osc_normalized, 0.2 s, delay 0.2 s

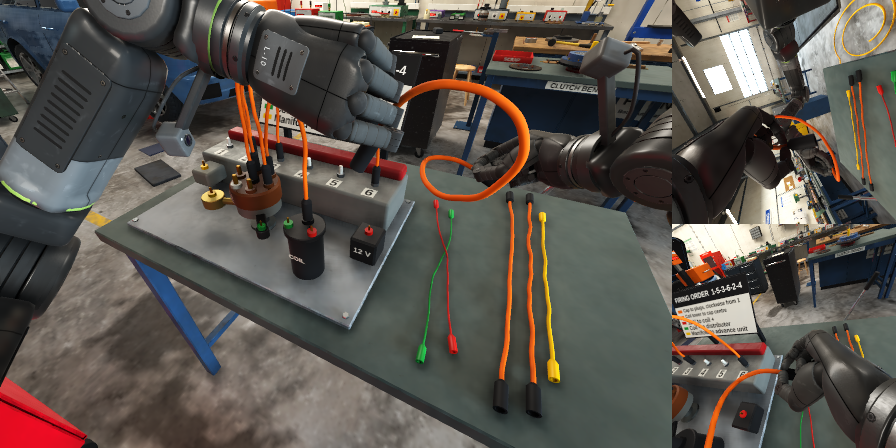R 567 -218 228, 43 66 -62, 83 -55 -1, 0, tips 18 38 108, 19 53 109, 7 45 62, -10 43 56, -22 42 51. L 449 -56 340, 44 -78 -44, 87 50 -1, 0, tips 18 -36 106, 20 -54 108, 7 -46 62, -10 -43 56, -22 -42 50. Base. Head 0 30. Camera 173 -2 447, 77 0 -64, 0 -100 0

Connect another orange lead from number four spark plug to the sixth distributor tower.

[0.000, 0.000, 0.000, 0.000, 0.000, 0.000, 1.00, 0.000, 0.000, 0.000, 0.000, 0.000, 0.000, 0.000, 0.000, 0.000, 0.000, 0.000, 0.000, 0.000, 0.000, 0.000, 0.000, 0.000, 0.000, 0.000, 0.000, 0.000, 0.99, 0.000, 0.000, 0.000, 0.000, 0.000, 0.000, 0.000, 0.000, 0.000, 0.000, 0.000, 0.000, 0.000, 0.000, 0.000, 0.011, 0.051, -0.004, 0.000, 0.000]
